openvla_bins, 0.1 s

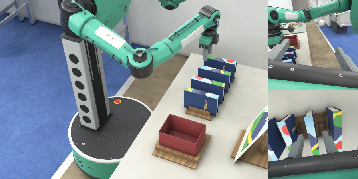R 333 -159 1871, 8 74 67, 46 -62 64, 45. L 274 -451 1974, -56 63 -54, -76 -13 64, 110. Base. Camera 1338, -8 -74 -67

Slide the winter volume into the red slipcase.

132 134 129 128 128 128 104 128 128 128 128 128 128 255 128 128 128
